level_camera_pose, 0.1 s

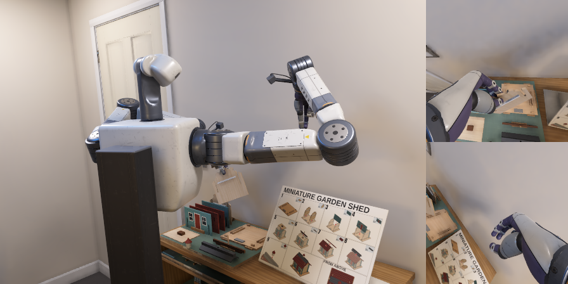R 310 159 1286, 0 100 0, 39 0 92, 14, tips 15 32 124, 23 61 126, 6 61 125, -10 40 66, -21 39 59. L 24 365 1513, 29 89 -36, -37 -24 -90, 0, tips 15 -39 124, 24 -53 126, 7 -54 125, -10 -43 56, -22 -41 51. Base. Camera 668, -1 15 99, 100 7 0
R577540572500600500539500592014t500500500i500500500m500500500r500500500l500500500 L506591628529589464463476410000t500500500i500500500m500500500r500500500l500500500 B500500500

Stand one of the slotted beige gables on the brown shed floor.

Ri500501500m500501500l500500499 L510594626524590464445482418001t503482493i498509497m499507496l501501501
